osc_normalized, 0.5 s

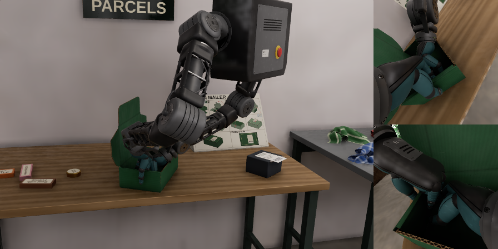R 291 239 17, -26 63 -73, 93 38 -1, 23, tips 15 20 124, 15 74 125, 6 44 74, -10 40 66. L 282 244 43, 7 10 -99, -39 92 6, 3, tips 15 -27 125, 17 -47 124, 7 -44 55, -10 -43 56. Base. Camera -607 1200 597, 57 -78 -25, -81 -59 3

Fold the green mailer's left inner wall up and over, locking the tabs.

[0.076, -0.145, 0.047, -0.100, -0.048, -0.002, 0.54, 0.000, 0.000, 0.000, 0.000, 0.000, 0.000, 0.000, 0.000, 0.000, 0.000, 0.000, 0.000, 0.001, 0.003, 0.066, 0.000, 0.000, 0.000, 0.99, 0.020, -0.158, -0.080, 0.034, 0.144, -0.102, 0.001, -0.001, 0.009, 0.000, 0.000, 0.007, 0.000, 0.000, 0.000]
